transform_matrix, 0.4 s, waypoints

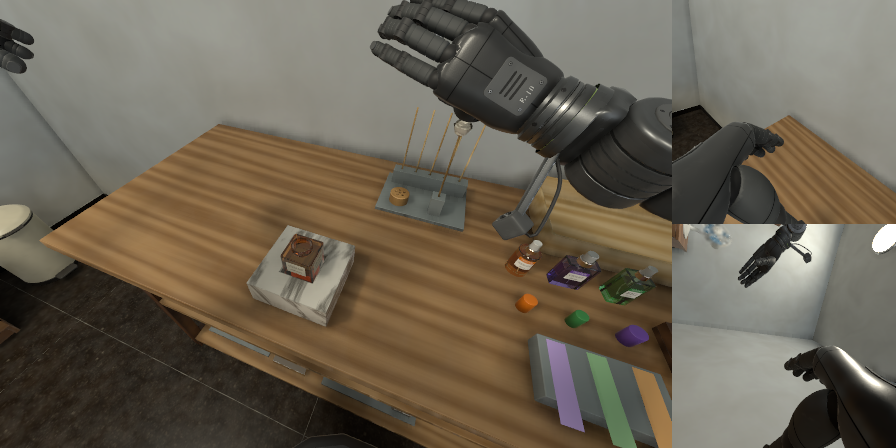R 509 -132 358, 95 27 -13, -16 83 53, 96, tips 15 -12 123, 21 106 124, 4 106 125, -13 107 122, -28 104 102. L 513 306 382, 40 -65 -65, -84 -54 3, 96, tips 15 12 123, 21 -106 124, 4 -106 125, -13 -107 122, -28 -104 102. Base. Head -4 36. Camera 166 -6 458, 69 -6 -72, -8 -100 1
right matrix: -0.249 -0.164 0.955 0.509 0.489 0.829 0.270 -0.132 -0.836 0.534 -0.126 0.358; gripper: 0.096; thumb: 0.015 -0.012 0.123; index: 0.021 0.106 0.124; middle: 0.004 0.106 0.125; ring: -0.013 0.107 0.122; little: -0.028 0.104 0.102
left matrix: 0.368 -0.841 0.397 0.513 -0.534 -0.541 -0.650 0.306 0.761 0.027 -0.648 0.382; gripper: 0.096; thumb: 0.015 0.012 0.123; index: 0.021 -0.106 0.124; middle: 0.004 -0.106 0.125; ring: -0.013 -0.107 0.122; little: -0.028 -0.104 0.102
base: 0.000 0.000 0.000
head: -0.077 0.632

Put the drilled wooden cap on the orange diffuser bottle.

right matrix: -0.438 0.371 0.819 0.544 0.802 0.572 0.171 -0.174 -0.405 0.732 -0.548 0.276
left matrix: 0.367 -0.841 0.398 0.513 -0.534 -0.541 -0.650 0.306 0.762 0.026 -0.647 0.382
